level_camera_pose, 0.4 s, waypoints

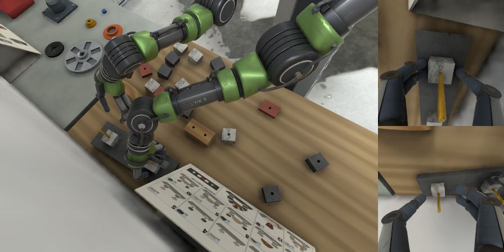R -319 616 340, -20 91 -37, 86 -1 -50, 58, tips 0 -38 146, 12 37 146, -12 37 146. L -207 691 186, -1 100 1, -51 0 -86, 58, tips 0 38 145, 12 -37 146, -12 -37 146. Base. Camera 739, -12 91 41, 99 13 0
R420654335480591463586499450058t500500500i500500500m500500500 L448673297499600501449500414058t500500500i500500500m500500500 B500500500

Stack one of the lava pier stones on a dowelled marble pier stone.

R423654335480588458583492445058 L452661297499600498450498413058
